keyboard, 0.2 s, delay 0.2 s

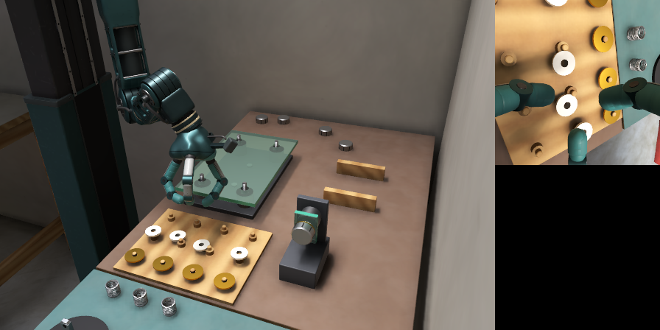R -130 526 743, -5 83 -55, -86 -32 -41, 43, tips 0 -31 141, 25 15 136, -25 15 136. Base. Camera 619, -2 51 86, 100 3 0

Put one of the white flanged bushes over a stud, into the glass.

> a20 f8 s1 i6 e11 l4 z5
